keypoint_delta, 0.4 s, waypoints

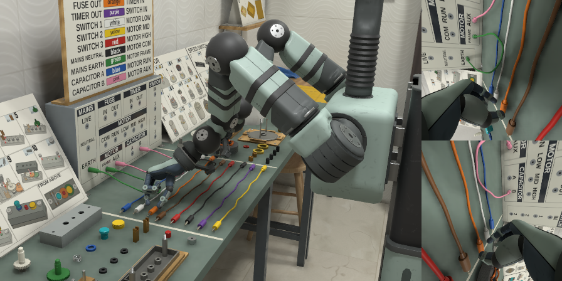R 17 541 1473, 22 81 55, -93 0 37, 11, tips 12 23 105, 13 56 106, 5 36 62, -8 34 55. L -124 541 1118, -23 81 -54, 93 1 -38, 9, tips 12 -23 105, 13 -55 105, 5 -36 62, -8 -34 55. Base. Camera 566, 1 32 95, 100 -3 0

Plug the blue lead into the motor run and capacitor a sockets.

R490410500496500502504500498t500499499i500500500m500500500r500500500 L490400499504500500496500504t500501500i500499500m500500501r500500500 B500500500
